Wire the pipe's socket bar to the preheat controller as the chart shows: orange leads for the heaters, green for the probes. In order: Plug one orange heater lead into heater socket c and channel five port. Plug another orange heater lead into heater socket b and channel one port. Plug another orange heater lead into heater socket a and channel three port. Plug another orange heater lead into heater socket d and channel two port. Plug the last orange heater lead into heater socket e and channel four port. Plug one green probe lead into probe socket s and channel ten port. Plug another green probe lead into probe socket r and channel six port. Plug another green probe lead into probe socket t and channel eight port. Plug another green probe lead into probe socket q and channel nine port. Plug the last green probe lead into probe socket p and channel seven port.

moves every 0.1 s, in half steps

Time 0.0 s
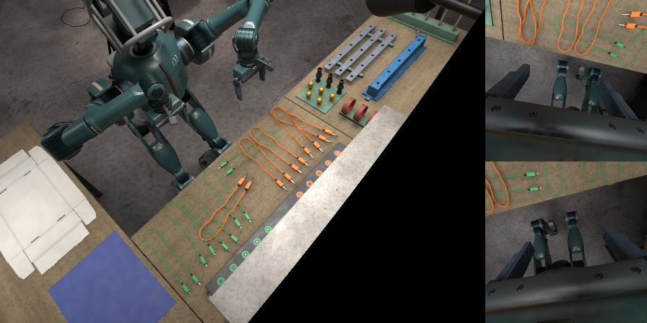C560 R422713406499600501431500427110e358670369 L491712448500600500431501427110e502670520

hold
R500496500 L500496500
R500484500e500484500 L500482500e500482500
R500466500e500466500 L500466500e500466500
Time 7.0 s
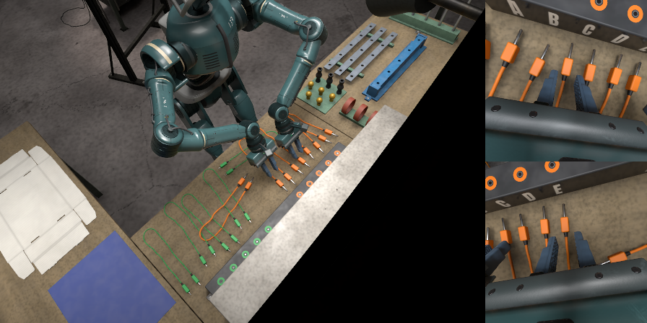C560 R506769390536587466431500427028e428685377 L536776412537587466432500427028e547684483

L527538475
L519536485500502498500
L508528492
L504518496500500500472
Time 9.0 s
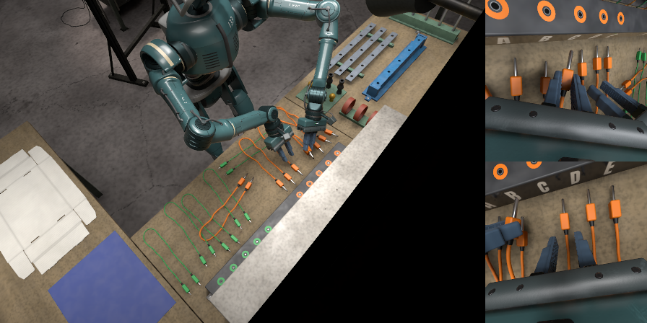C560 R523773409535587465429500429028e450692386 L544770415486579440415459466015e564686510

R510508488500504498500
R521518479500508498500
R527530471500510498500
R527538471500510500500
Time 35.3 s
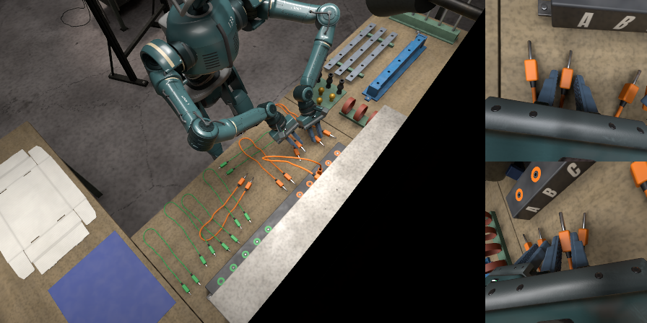C560 R534770422558579479424542451015e452695388 L557781436531585458418502443027e566695517

L521456537502480502500
L526462547502476502500
L526474547502476502500
L521484537500480500500
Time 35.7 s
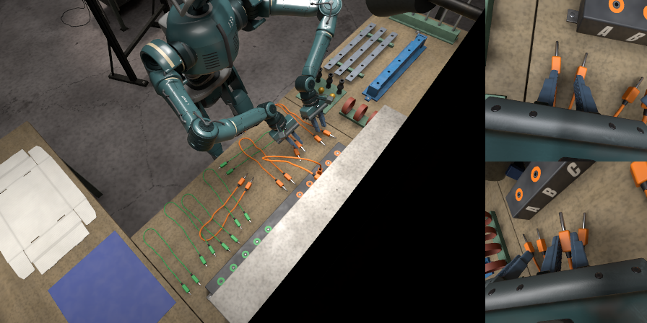C560 R534770422558579479424542451015e452695388 L562773444536586464428501431027e568691525

L513492524500486500500
L506498512
hold
L500500500
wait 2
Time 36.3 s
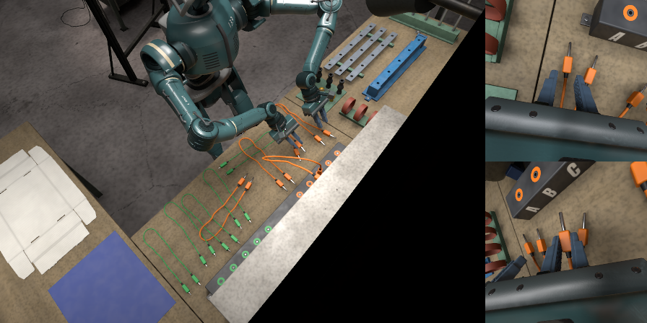C560 R534770422558579479424542451015e452695388 L563772448538586466432501426027e568690528

L508510492500496500500
L517520483500492500500
L519530477500492500500
L519536477500492500500
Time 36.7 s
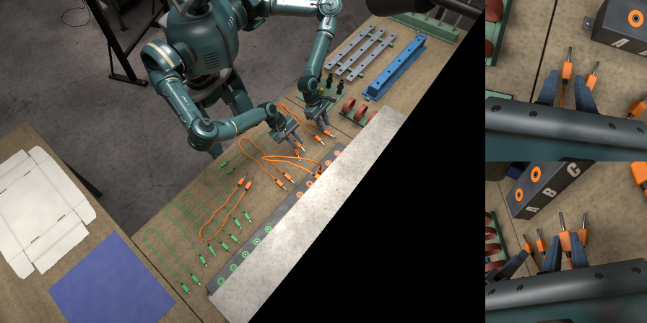C560 R534770422558579479424542451015e452695388 L566775446539586468435501424027e567693524

L515538484
L510532492500498500500
L506524496
L504516498500500500473
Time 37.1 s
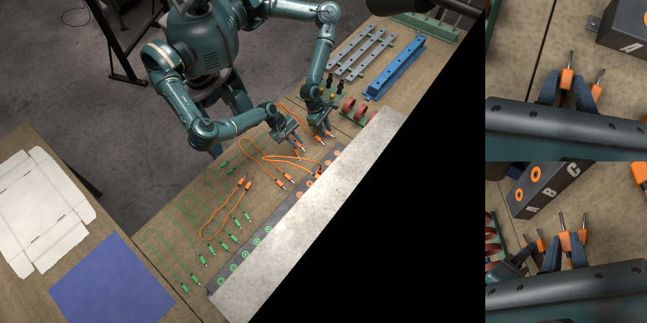C560 R534770422558579479424542451015e452695388 L569782443540586469437501422027e566697521

hold
L500504500
hold
R500500500502500500500 L498502500
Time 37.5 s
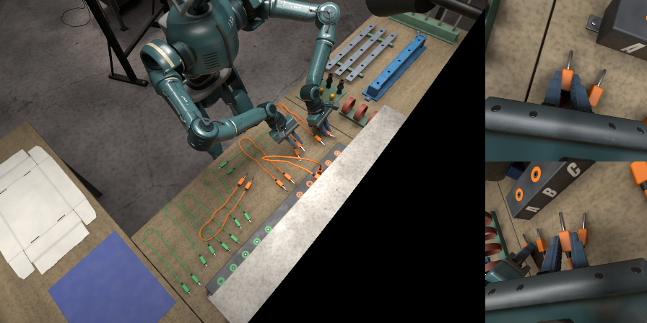C560 R534770422558579479424542451015e452695388 L569783443540586469437501422015e566697521

R496496504504500498500 L492488506
R490490510508502498500 L481470515
R486484514520506495500 L459456535502500504500
R486482512532510493500 L434452558506498510500e509464534
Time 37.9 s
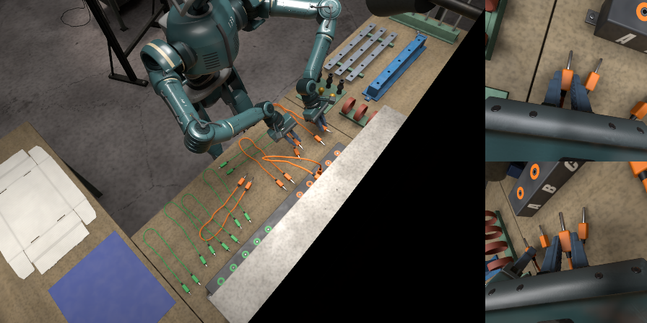C560 R532768424559579485424549458015e449695386 L563777447538587470437501422015e567694524

R488480508544514491500 L414452575511498522500
R492476504552516490500 L405450583519498533500
R496476500556520490500 L407438585526498547500
R498478496558522492500 L413420579530498559500
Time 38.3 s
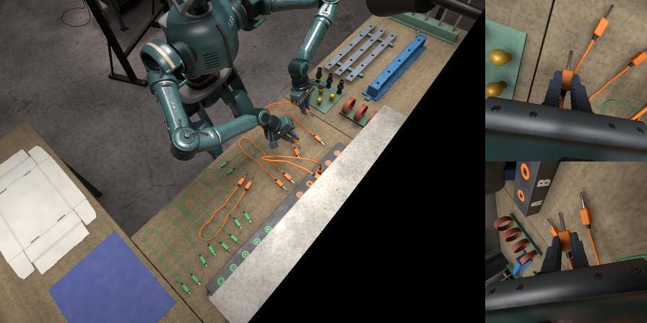C560 R531763424563577507424564489015e438697381 L544765464514598483439495421015e568686534

R502480494558524494500 L426398564526496561500
R504482494556526494500 L438386548518496555500
R508484492556530496500 L453374526507494544500
R510484488554532500500e476510497 L470368507495494530500e489462542
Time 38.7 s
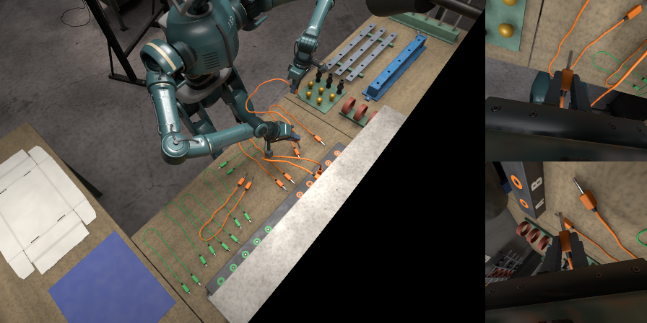C560 R532760423569569523428562531015e429701379 L532741472480598491447482417015e567679546

R514486486554534502500e484512499 L486364486485492516500e489458532
R515488484550538502500e486522502 L503368464480492505500e491458516
R519494485548540502500e488534506 L524384441476494493500e494462492
R523496483544544501500e492540510 L541400419474496485500e495460472
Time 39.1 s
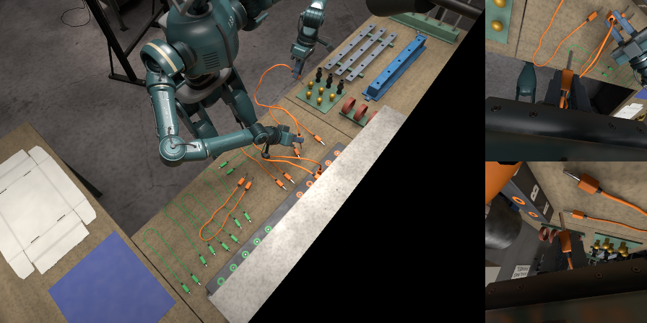C560 R536758420574561527441542569015e426705379 L534716463481595476450469419015e566670549

R529498481542546501500 L557422404475498477500
R531498479540548501500 L567442394477500473500
R537502475540550499500 L576462388481502467500
R541504471536552497500 L580478387485504465500e493478422
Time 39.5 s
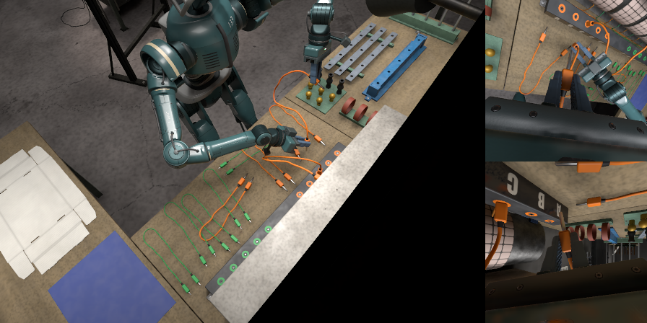C560 R542758415582555516469518593015e426716383 L549704442499593462443469424015e565664537

R551506466534550495500 L582496387487504464500e489484418
R559506458530544493500 L584510387491504464500e485490413
R562506454522530495500 L582530393497504462500
R557502456512516496500 L579544399503504462500
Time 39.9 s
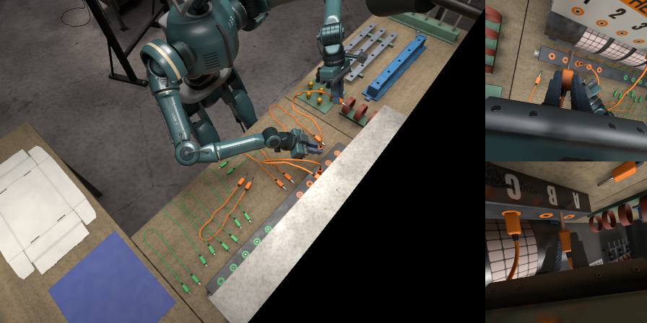C560 R555759407586551504496500600015e432727390 L566707419521589459434482427015e562662519

R545500461504506498500 L565556420507502466500
R535498469 L552560440509502472500
R523498477 L533556465511502480500
R515498482 L521544481508502486500
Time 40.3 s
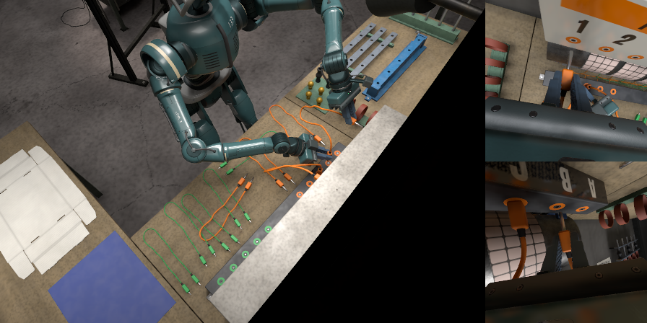C560 R561759401586551503497499600015e439724391 L575718408536587465432499427015e558666503

R508500492 L510524492504500492500
hold
hold
L500502500
